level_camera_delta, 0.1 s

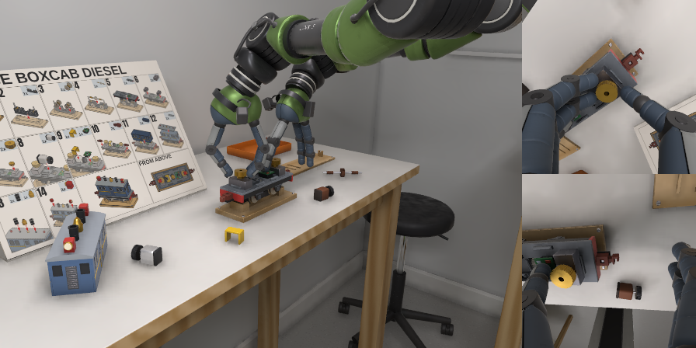R 60 283 943, -9 99 -11, 62 14 77, 126, tips 0 -75 146, 12 74 147, -12 74 147. L -36 262 822, 5 100 0, -99 5 -9, 24, tips 0 21 145, 12 -20 146, -12 -21 146. Base. Camera 351, 1 31 95, 100 -2 0

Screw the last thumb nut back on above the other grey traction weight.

R503507501503500497491t500515505i500500500m500500500 L500500500500429501504t500501500i500498500m500499500 B500500500
